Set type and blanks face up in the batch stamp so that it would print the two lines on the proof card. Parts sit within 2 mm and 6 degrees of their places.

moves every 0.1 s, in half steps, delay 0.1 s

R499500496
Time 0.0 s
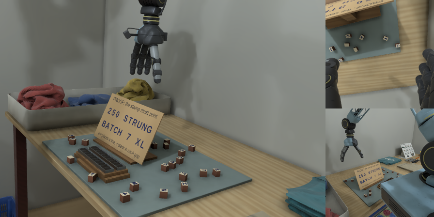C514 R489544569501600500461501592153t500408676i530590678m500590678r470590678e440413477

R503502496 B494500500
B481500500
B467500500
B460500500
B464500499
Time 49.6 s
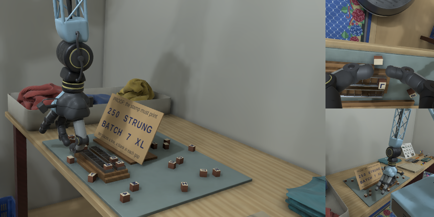C514 R437592492495600507434491574020t500477658i530624658m500520660r470620661e428413454

R503468496
R503440496498500500500
R505416497496500497500r500503497e390440532
R502404498494500497500e375436524
R503398494494500497500r500503497e365442524
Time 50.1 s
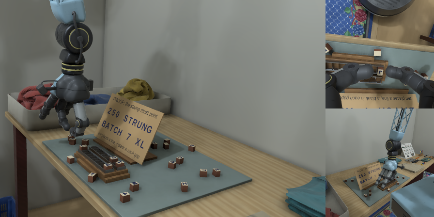C514 R437578492497600505433494574020t500477658i530624658m500520660r470619662e415404450

R503396494494498497500r500503497e363448524
R501404494494498497500r500503497
R497420491494498499500
R494446489r500505496
R492472487
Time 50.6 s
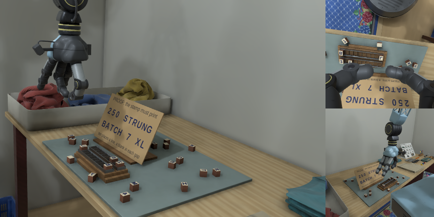C514 R436553491501600500433500574020t500477658i530624657m500520660r470616665e383392447

R492500487r500505496
R495516491500496502500r500505496
R499516494r500504496
hold
Rr500504496
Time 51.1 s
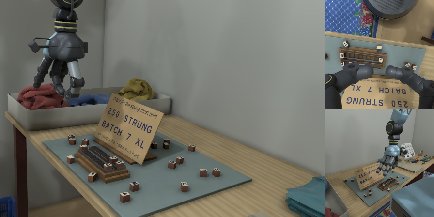C514 R434553490500600500433500574020t500477658i530624657m500520660r470621660e379391446

hold
hold
R508492499
R512484504
R515502508502498502500
R515536508
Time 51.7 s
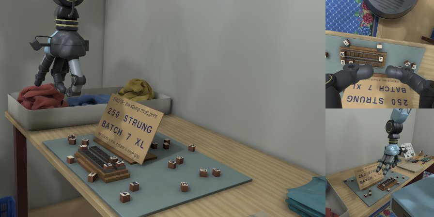C514 R435551491500600500433500574020t500477658i530624657m500520660r470621660e378391446

R515572506503500505500
R512594504505500505500r500505496
R508604499507500505500
R505608497507500505500r500503497e604552574
R503602496505500505500e585552594
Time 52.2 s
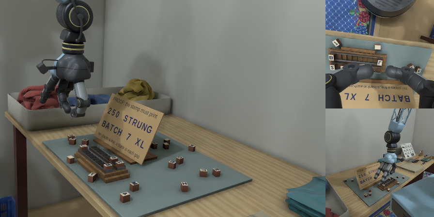C514 R437570493497600503433496574020t500477658i530624657m500520660r470624657e403398448

R503586496504500503500e562548598
R503568494
R501552494502500500500
R503536494
R503518494
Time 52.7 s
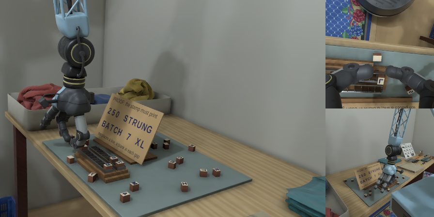C514 R437590493494600506434491574020t500477658i530624657m500520660r470625657e426411454

R503506496
hold
hold
hold
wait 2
R503502494
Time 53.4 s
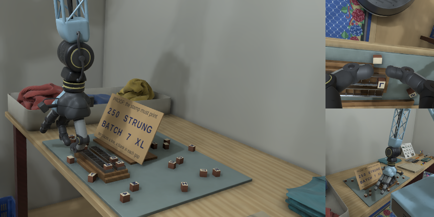C514 R437592493495600507434491574020t500477658i530624657m500520660r470625657e428413455

hold
hold
hold
R505516497
R505528497
R505534497
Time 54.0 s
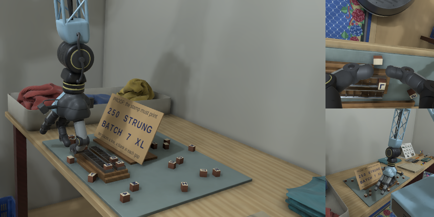C514 R437594493494600507434491574020t500477658i530624657m500520660r470625657e429414455

R503530496
R503522496
R505516497
R503510496
R503506496
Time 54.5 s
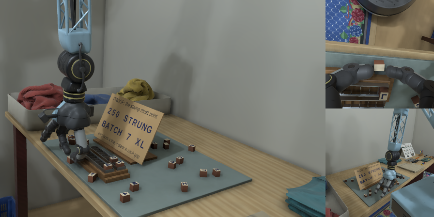C514 R438600493494600507434491574020t500477658i530624657m500520660r470625657e434419459

R503504496
Rt500502500m500498500
Rt500505500m500495500
Rm500495500
Rt500504500m500495500
Rt500503500
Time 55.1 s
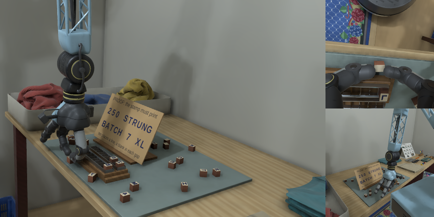C514 R437600493495600507434491574013t500481658i530624657m500517661r470625657e435419459

Rt500500499i500499501m500497498r500498501
Rt500501498i500494505m500494496r500493506
Ri500493506r500493506
Rt500503498i500492506r500492506
Ri500492506m500495498r500492506
Ri500492506r500492506
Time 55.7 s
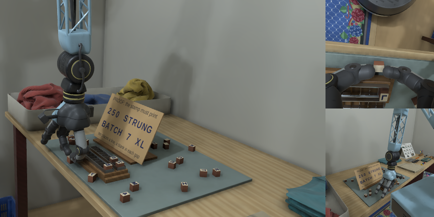C514 R437600493495600507434491574013t500480658i530618663m500515660r470618663e435419459

Rt500504498i500492505r500492505
Ri500492505r500492505
Ri500494504r500492505
R503496496i500493504r500493504
R503488496
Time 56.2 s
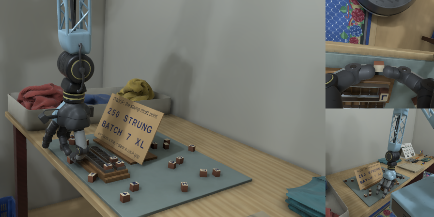C514 R437600493495600507434491574013t500480658i530606671m500516660r470606671e435419459

R505472497500492500500i500498501r500497502
R509460495500480500500i500498501r500498501
R521448495500456500500
R534444491498432502500
R548456489498420500500e465478517
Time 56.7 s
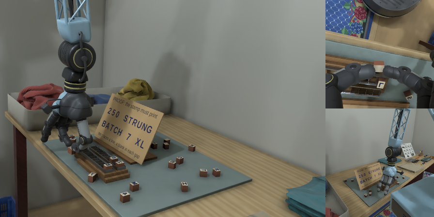C514 R438593493495600506426492567013t500480658i530601673m500516660r470600674e427412453

R557474486500416500500e487494520
R561488487500414500500
R563494485500414500500
R565500486500416498500
R567506486500422498500
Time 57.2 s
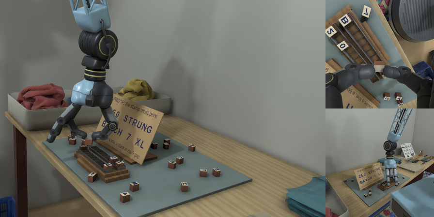C514 R453583489493600499401493489013t500480658i530600674m500516660r470600674e428412441

R565512487500434498500
R556516488500450498500
R538520490500472500500
R521522495
R509518497
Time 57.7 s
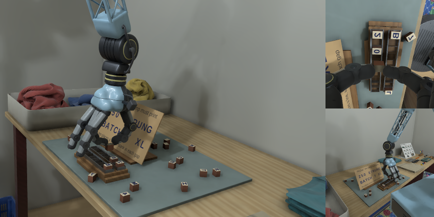C514 R467586486495600496421494440013t500480658i530600674m500516660r470600674e437420432

R504510499
R503506496
R503506496
hold
hold
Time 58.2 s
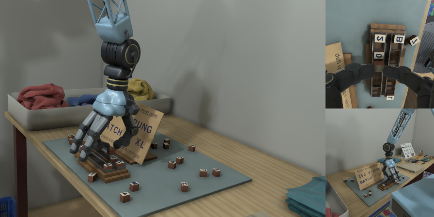C514 R468589486495600496421494440013t500480658i530600674m500516660r470600674e439422433

hold
R502504498
R502508498502500500500
R502512498
R502512498502500502500
R502512500
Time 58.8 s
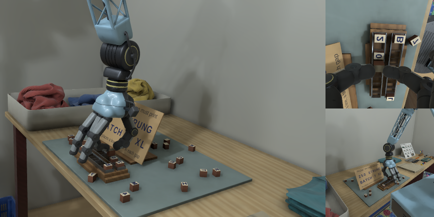C514 R468590486495600497420494440013t500480658i530600674m500516660r470600674e440422433

R502514498
R502514498
R504514499
R502514498
R502514498
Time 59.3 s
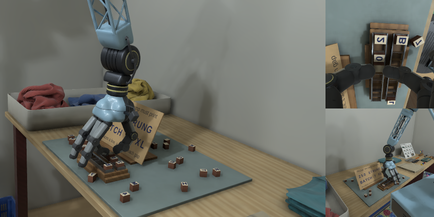C514 R468593486495600497421494440013t500480658i530600674m500516660r470600674e443425433

R503510496
R503506496
hold
hold
hold
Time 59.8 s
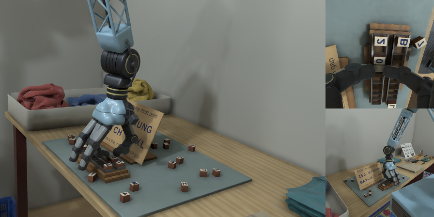C514 R468595486495600497421494440013t500480658i530600674m500516660r470600674e444426434

Rt500503499m500496499
R502500498t500501500m500499500
R502496498t500499500m500501500
R505492497t500499500m500500499
R518480491500502500500
R539468482500506500500i500510494m500502500r500510494
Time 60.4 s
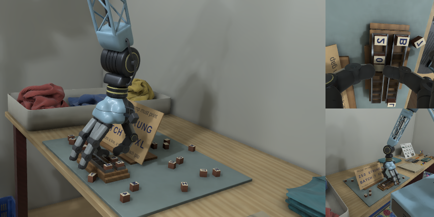C514 R468593486495600497421494440013t500479658i530600674m500516660r470600674e443425434

R574470465500516498500i500516490r500517489
R604480451502528498500i500516489r500519488e504504501
R620492443502536498500t500501500i500514489r500515490e517516496
R620500441501540496500i500510492r500509493e519518511
R620506443501538494500r500504496e520516527
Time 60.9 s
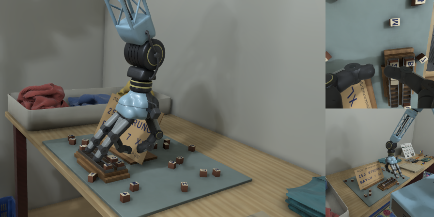C514 R489587476496600499410496456015t500479658i530617663m500518660r470620661e444427422

R619510445501536494500i500504497r500503498
R607516449501530496500r500505496
R587522459499522496500r500504496
R558526474
R532526487
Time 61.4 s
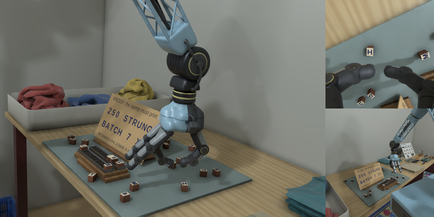C514 R517589463499600500401499484015t500480658i530625657m500518660r470625657e452439415

R513520492r500504497
hold
R502502500500500500500r500503497
hold
hold
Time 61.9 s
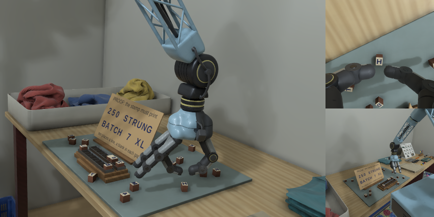C514 R521592461500600500401500485015t500480658i530625657m500518660r470625657e455442415

hold
hold
R502504500
R502504502
hold
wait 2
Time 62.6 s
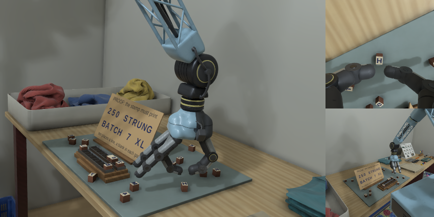C514 R521592461500600500401500485015t500480658i530625657m500518660r470625656e455442415

R502516498
R502528498
R502532498500502500500
R502528498
R502522498500500500500
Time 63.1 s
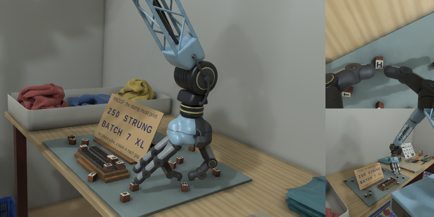C514 R521597461500600500401500486015t500480658i530625657m500518660r470625656e456445416

R502516498
R502510498
R502508500
hold
R502504498t500503500m500496500
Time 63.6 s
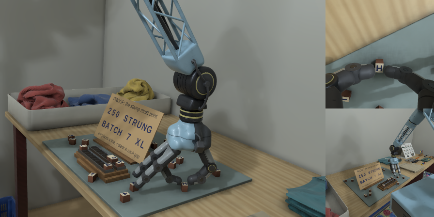C514 R521600461500600500401500486015t500480658i530625657m500518660r470625656e458447416

Rt500505500m500495500
Rm500495500
Rt500504500m500495500
Rt500500499m500498499r500499501
Rt500501498i500495504m500497497r500495505
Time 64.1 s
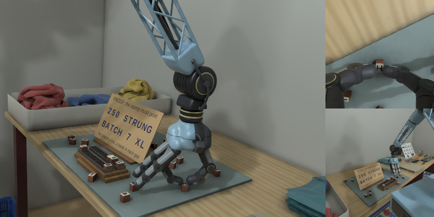C514 R521600461500600500401500486008t500483659i530625657m500514661r470625656e458447416

Ri500493506m500497497r500493506
Rt500503499i500493506m500496498r500493506
Ri500492506r500495504
Rr500495504
Ri500495503
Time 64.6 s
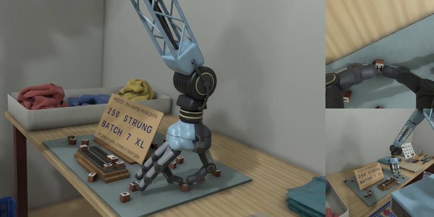C514 R521600461500600500401500486008t500483658i530617663m500514660r470618663e458447416

R502500500i500496502r500497502
R502494500
R500480500
R498466500i500500501r500498501
R481450505500510500500
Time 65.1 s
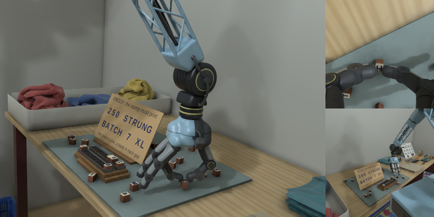C514 R521596461500600500401500486008t500483658i530610667m500514660r470613666e457445416

R455436516500526500500
R427440527500540502500r500499501
R408458535500550502500
R395480537500558502500
R391490540502562502500
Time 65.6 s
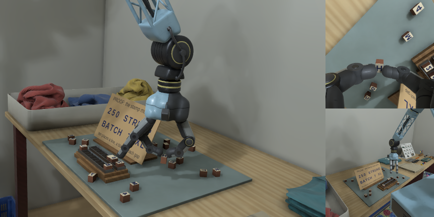C514 R504583468501600500402501519008t500483658i530611668m500514660r470611668e444428422

R391496540502564502500
R391502538499562504500
R391506538499558504500
R393510539502552502500
R406514532502538502500
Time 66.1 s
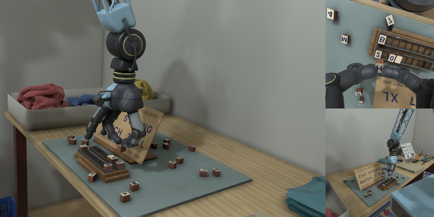C514 R477582478501600500424501565008t500483658i530611668m500514660r470611668e431414440

R425520525500524502500
R451524517499512504500
R474524510
R491520503
R500514498
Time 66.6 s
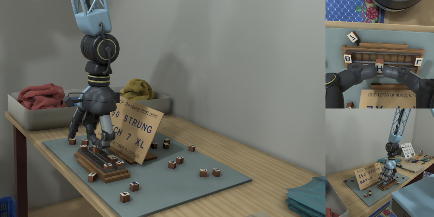C514 R458587485500600500440500580008t500483658i530611668m500514660r470611668e427411451

R502510498
R503508496
hold
hold
hold
R504502499500500500500
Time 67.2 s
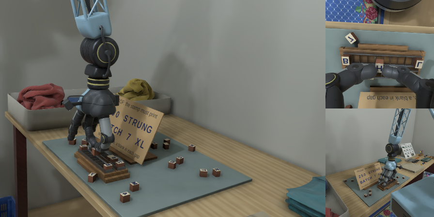C514 R458588485500600500440500580008t500483658i530611668m500514660r470611668e428413451

R502504498
R502506498496500497500
R502510498495500495500
R502512500
R503514496
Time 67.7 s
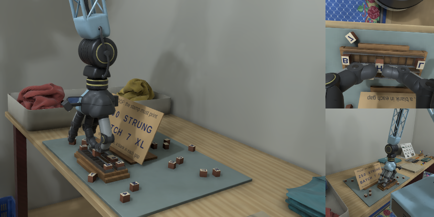C514 R458589485503600498440504580008t500483658i530611668m500514660r470611668e427413456

R505514495
R502514498
R502514498
R503514496
R501498496500500500500
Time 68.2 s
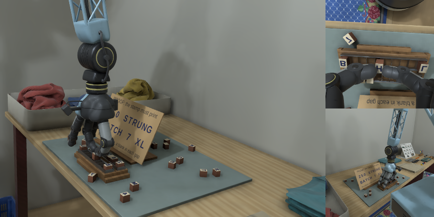C514 R458592485503600498440504580008t500483659i530611668m500513660r470611668e430415458

Rt500503498m500497500
hold
hold
hold
hold
